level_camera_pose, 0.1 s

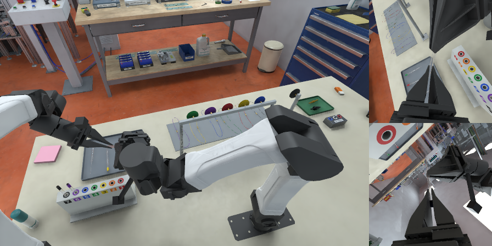R -191 451 342, -55 9 83, -75 -48 -45, 6. L -231 475 366, 69 72 10, -28 40 -87, 6. Camera 647, 0 72 70, 100 0 0
R452613335445509583425452455006 L442619341569572510472540413006

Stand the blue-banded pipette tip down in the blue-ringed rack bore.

R452613335445509583425452455005 L442619341569572510471540413018
